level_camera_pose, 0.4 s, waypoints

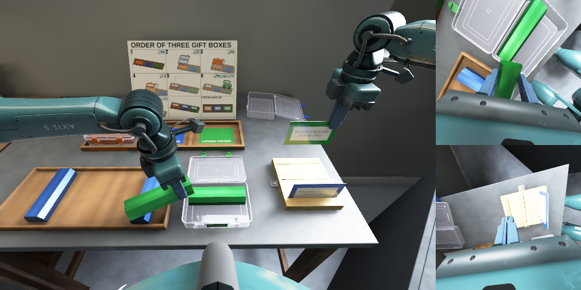R 299 301 405, 1 100 0, 1 0 -100, 1. L -92 381 270, 13 99 4, 39 -2 -92, 44. Base. Head 0 43. Camera 479, 0 68 73, 100 0 0
R575575351501600500501500400001 L477595317513599504539498408044 B500500500 E500500

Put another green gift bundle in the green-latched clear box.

L507595313517599501507500400040
